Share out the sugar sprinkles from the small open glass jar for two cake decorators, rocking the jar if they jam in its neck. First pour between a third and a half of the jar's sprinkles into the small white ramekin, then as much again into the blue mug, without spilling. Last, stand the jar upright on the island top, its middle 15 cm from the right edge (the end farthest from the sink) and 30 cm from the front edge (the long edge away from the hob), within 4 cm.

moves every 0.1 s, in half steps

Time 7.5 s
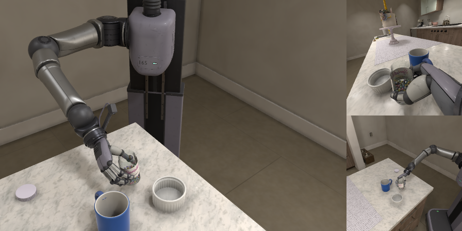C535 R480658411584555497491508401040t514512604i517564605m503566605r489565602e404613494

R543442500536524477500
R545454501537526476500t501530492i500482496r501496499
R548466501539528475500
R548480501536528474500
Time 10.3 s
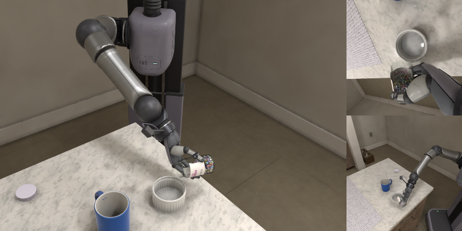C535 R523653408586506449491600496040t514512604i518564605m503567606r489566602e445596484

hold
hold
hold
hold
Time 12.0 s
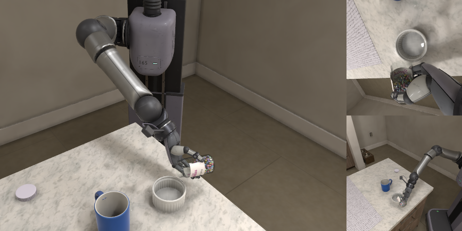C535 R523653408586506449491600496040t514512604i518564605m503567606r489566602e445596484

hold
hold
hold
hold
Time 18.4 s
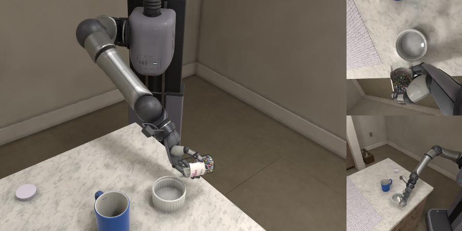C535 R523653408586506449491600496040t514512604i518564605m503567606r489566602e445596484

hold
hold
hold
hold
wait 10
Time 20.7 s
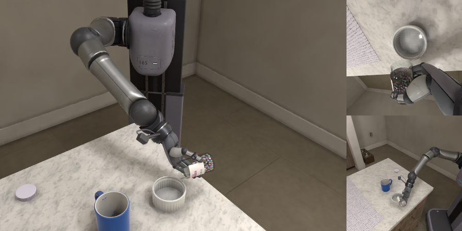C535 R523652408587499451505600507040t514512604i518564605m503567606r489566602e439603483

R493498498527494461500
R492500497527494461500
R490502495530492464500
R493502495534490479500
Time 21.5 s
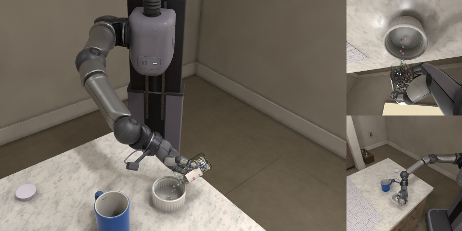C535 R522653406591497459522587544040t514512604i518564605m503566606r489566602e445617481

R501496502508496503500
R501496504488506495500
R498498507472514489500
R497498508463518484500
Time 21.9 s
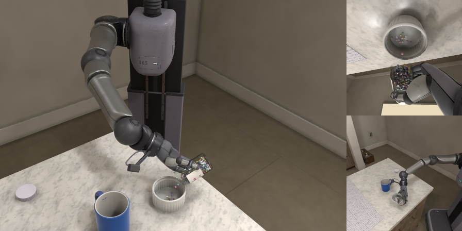C535 R522653406591499460521587545040t514512604i518564605m503566606r489566602e445617481

R498496510457520484500
R499494511456522482500
R501490510456524482500
R501488510456524482500
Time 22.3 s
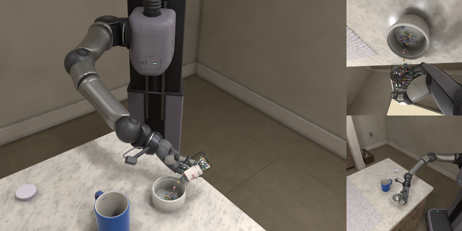C535 R522652407586481452533592523040t514512604i518564605m503566606r489566602e433619482

R501486510456522482500
R499486508454522484500
R501486507453522482500
R501486507453522482500
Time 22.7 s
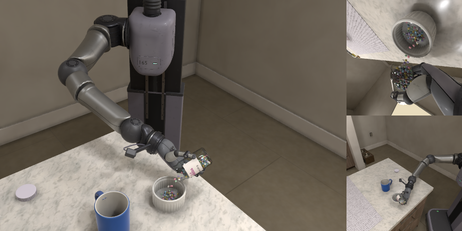C535 R521649408577461449543590496040t514512604i518564605m503566606r489566602e427630484

R501492504465516493500
R503500503484506511500
R505506503499498530500
R507510502508492540500
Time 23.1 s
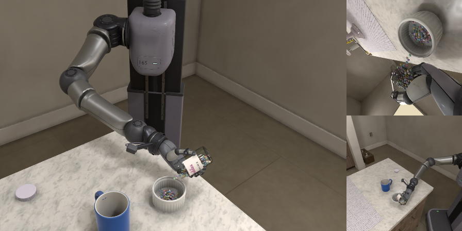C535 R522648409574453452542588478040t514513604i518564605m503566606r489566602e426635485

R506510500514492544500
R502506499515494545500
R500502497516496547500
R500500497515498548500
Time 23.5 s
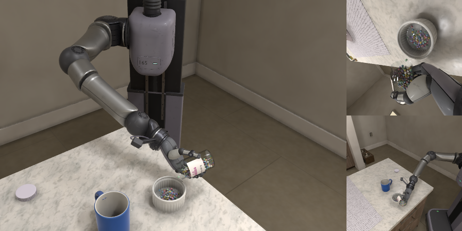C535 R523651409585475453521597486040t514513604i518564605m503566606r489566602e431614482

R500500497516498549500e579384509
R500500497515500548500
R500500497513502539500
hold
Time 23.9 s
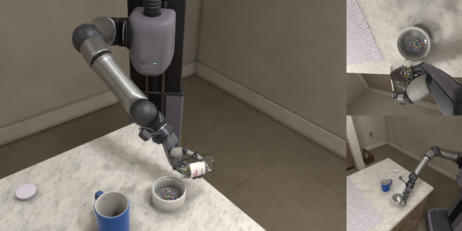C535 R524652408588501453496600494040t514513604i518564605m503566606r489566602e443598484

R500498500
hold
hold
hold
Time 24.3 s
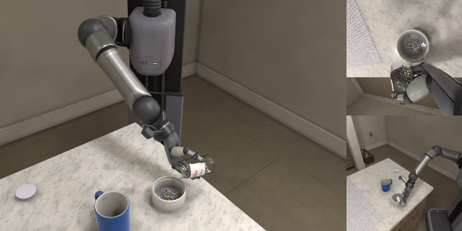C535 R523653408588506452491600496040t514513604i518564605m503566606r489566602e446596485

hold
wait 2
R500500503
hold
hold
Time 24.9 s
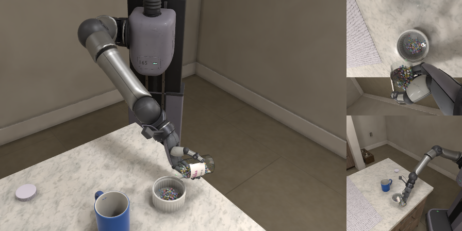C535 R523653408588506452491600496040t514513604i518564605m503566606r489566602e446596485

hold
R501494504498500504500
R501490504497500508500
R501482502495500515500
R499472498491502521500
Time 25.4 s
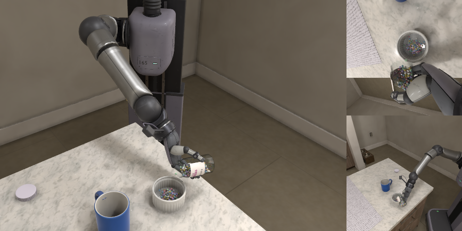C535 R523652408587508452488599495040t514513604i518564605m503566606r489566602e448594485

R491456489490506522500
R480442480488512520500
R462438464489520515500
R444440447488528510500
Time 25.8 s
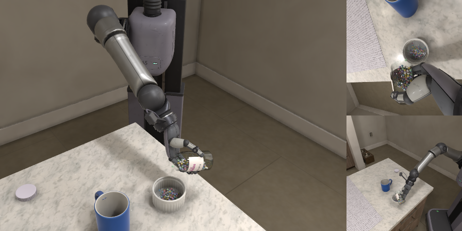C535 R521645405584515447477597490040t514513604i518564605m503566606r489566602e453586489

R429456432488534505500
R418470420486540502500
R413486414486542499500
R409492412486544499500
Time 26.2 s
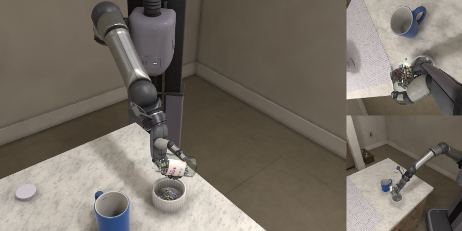C535 R508640393571512431473596489040t514513604i518564605m503566606r489566602e456585490

R413496414486542496500
R420498421486540496500
R435500437488532489500
R450502454489526484500
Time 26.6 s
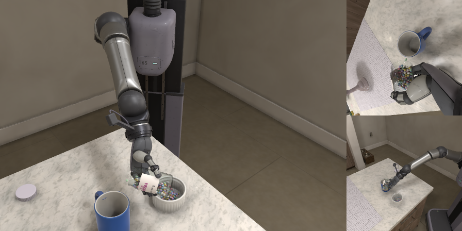C535 R495640379555505417473595488040t514513604i518564605m503566606r489566602e459592487

R468502472490516479500
R480502486492510478500
R490500495494504481500
R496500501497502484500
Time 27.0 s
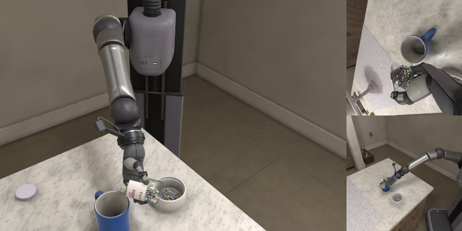C535 R490640375549496413483597485040t514513604i518564605m503566606r490566602e456595486

hold
hold
hold
hold
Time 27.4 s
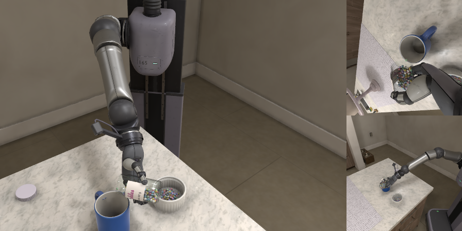C535 R490640375548493413487598485040t514513604i518564605m503566606r489566602e455596485

R501498502
hold
R501498502500500497500
R498496504500500484500
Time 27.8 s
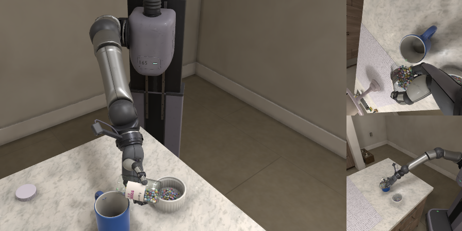C535 R490640375548493413487598485040t514513604i518564605m503566606r489566602e454596485

R497494505501500470500
R492492507503500458500
R491492505504498452500
R490492506502498451500
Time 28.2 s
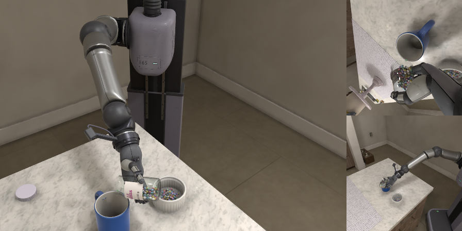C535 R489639375546486413506599487040t514513604i518564605m503566606r489566602e446598484

R488494505501496449500
R487494506501496449500
R484494506504494452500
R485496505516490463500
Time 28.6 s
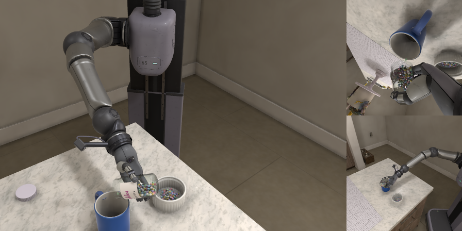C535 R487639376543475413533594489040t514513604i518564605m503566606r490566602e433606483

R490500503528484474500e490524498
R497502503538480483500e522510495
R500504503539480490500
R503502503519492497500
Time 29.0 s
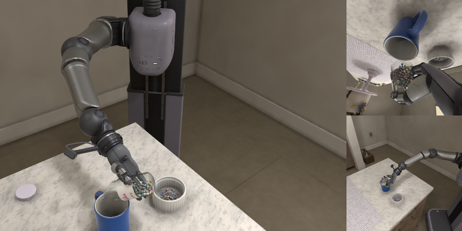C535 R486640376548484414544589508040t514513604i518564605m503566606r490566602e434609482

R503496503491504502500
R503492503468516506500
R501490504458522510500
R503492503455524509500
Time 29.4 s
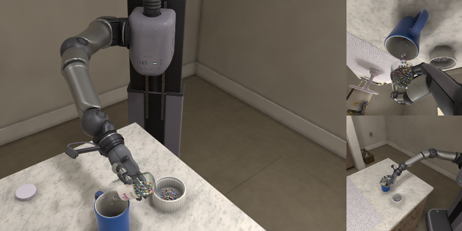C535 R486639376544477413543590498040t514513604i518564605m503566606r490566602e431610483

R504492505454524511500
R504490502452524509500
R503486503452524509500
R501482502452524509500e495570504
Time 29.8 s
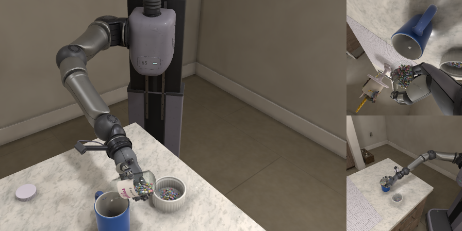C535 R486638376536460416537589474040t514513604i518563605m503566606r490566602e428618483

R501482502452524509500
R501484502452524509500
R503488503457522508500
R503494503481510503500
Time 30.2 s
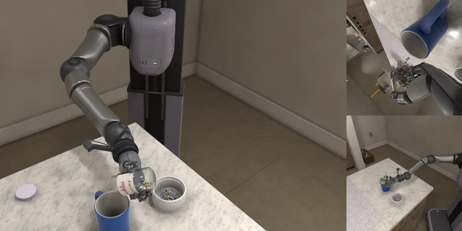C535 R486635376527439425526579445040t514513604i518563605m503566606r490566602e430628483

R501500504509496498500
R501504504529484494500
R498506504540478492500
R500508503545476491500
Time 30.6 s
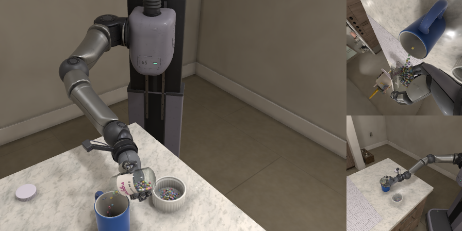C535 R486636376529445422530583453040t514513604i518563605m503566606r490566602e428626483

R500510503548476491500
R500508503548476491500
R498504501548476491500
R497502503548478491500
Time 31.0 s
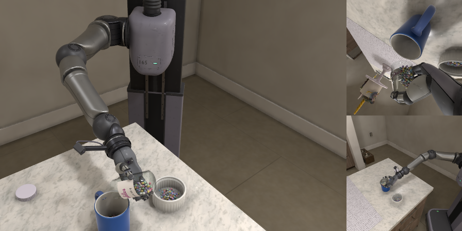C535 R486638376538465415539590480040t514513604i518563605m503566606r490566602e428614483

R498500501548478491500
R498502501546478492500
R498502501542478493500
R500498503519490497500
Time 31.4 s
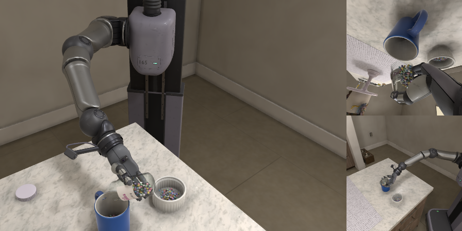C535 R486640376548484413544590508040t514513604i518563605m503566606r490566602e435608482

R503494503491504502500
R504492505468516506500
R504490505457522508500
R504492505455524509500
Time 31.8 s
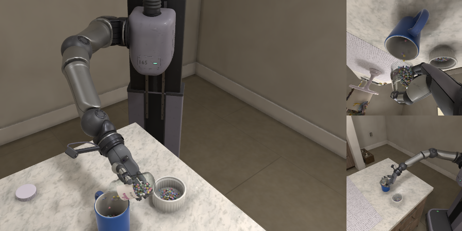C535 R486639376544477413543590498040t514513604i518563605m503566606r490566602e432609483

R503492503454524511500
R503490503454524511500
R503486503452524509500e483578504
R501482502452524509500e495584504
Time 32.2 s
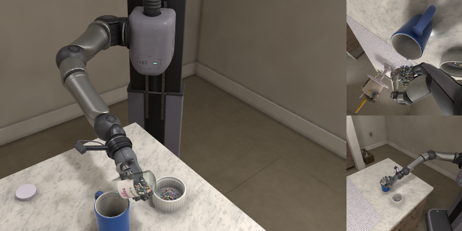C535 R486638376535458416536589471040t514513604i518563605m503566606r490566602e427618483

R501482502452524509500e508586503
R501486502452524509500e520586504
R501488502457522511500
R504494502476512515500
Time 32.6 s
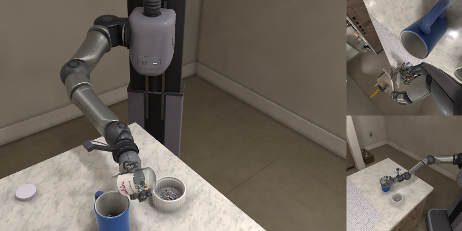C535 R486635376527440425526580445040t514513604i518563605m503566606r490566602e429631484

R508500503501502523500
R511508504522494529500
R511510504532490531500
R508514501536492533500
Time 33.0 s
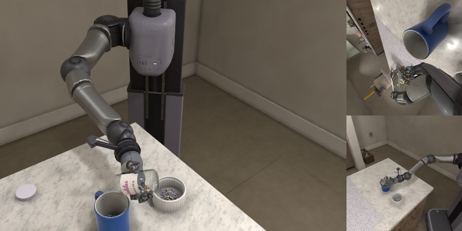C535 R488636376535447423516585449040t514513604i518563605m503566606r490566602e430624483

R508514501539492533500
R506512500540494534500
R503506500539496533500
R497500500537500531500
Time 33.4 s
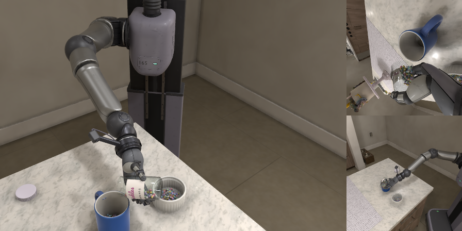C535 R490640376547472417501595469040t514513604i518563605m503566606r490566602e438605482

R493494498533504530500
R492484497525506523500
hold
R494484500
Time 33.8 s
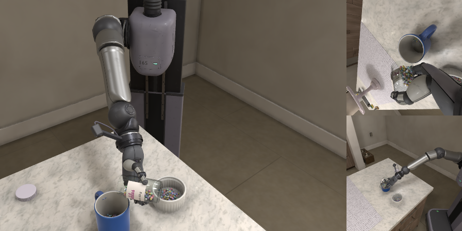C535 R490641376549491413488598484040t514513604i518563605m503566606r490566602e458595486

hold
hold
hold
hold
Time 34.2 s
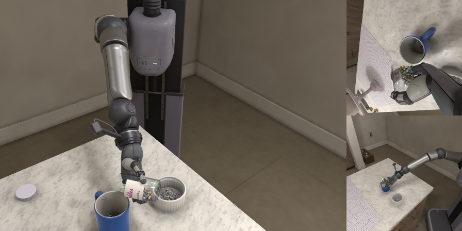C535 R489640375548493413487598485040t514513604i518563605m503566606r490566602e459594487

hold
R500498503501500486500
R497496503502500469500
R493494504503498455500
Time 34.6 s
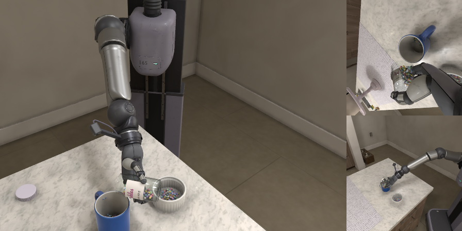C535 R490640376548491413493599485040t514513604i518563605m503566606r490566602e457595486

R490492503502498451500
R490490503502498451500
R490492503501498449500
R488494505501496449500
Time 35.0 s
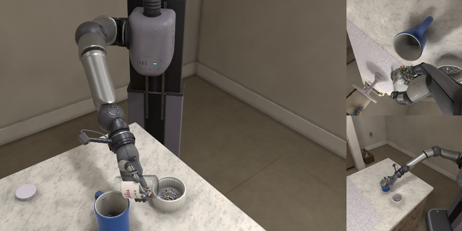C535 R488639376544480413519597487040t514513604i518563605m503566606r490566602e443599484

R487496506504494452500
R487498503514490461500
R491498502528484474500
R498500501538480483500
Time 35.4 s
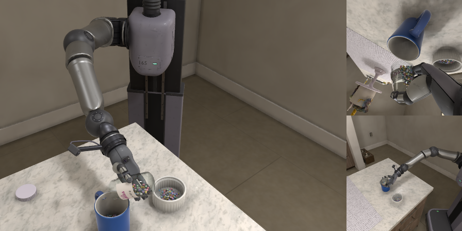C535 R486639376542474413540591492040t514513604i518563605m503566606r490566602e436603483

R501500502541480489500
R503498503519490497500
R503496503493504504500
R504492505470516508500
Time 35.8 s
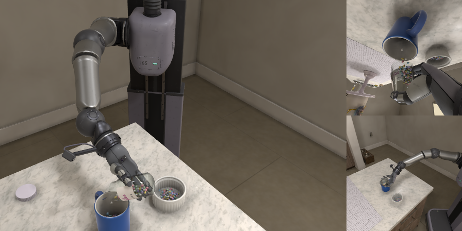C535 R486640376549486414545589511040t514513604i518563605m503566606r490566602e442603483

R504492505460522508500
R508494506460522508500
R508494506464518510500
R504492505467516510500
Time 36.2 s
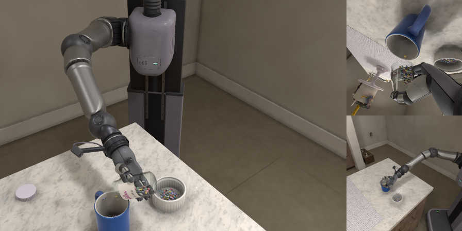C535 R487639376540470414542590488040t514513604i518563605m503566606r490566602e431609483

R498484501461518510500e460644508
R494478500455522509500
R490474498452526509500
R489474496451528508500
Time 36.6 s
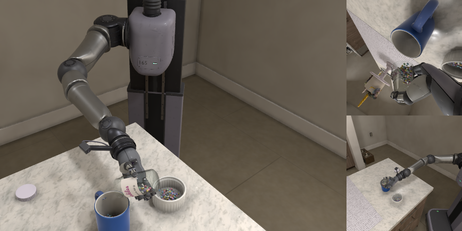C535 R488637377534453419534587464040t514513604i518563605m503566606r490566602e427631484

R493478498451528508500
R493486498457524505500
R496496501483512502500
R497502503510496497500
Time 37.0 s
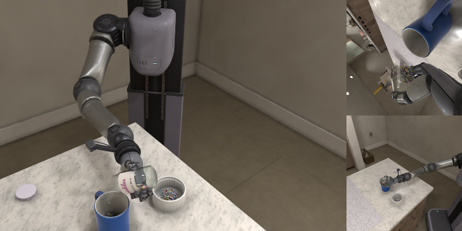C535 R486634376526437427526578443039t514513604i518563605m503566606r490566602e436648488

R498504504532484494500
R498508504540478492500
R495514504546478492500
R497514503546478492500
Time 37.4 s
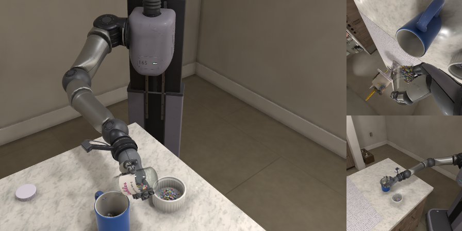C535 R487636376532450420534585460039t514513604i518563605m503566606r490566602e428635485

R494510502543480492500
R490506501539484493500
R486502499538484492500e557354499
R482498497539484493500e577382500
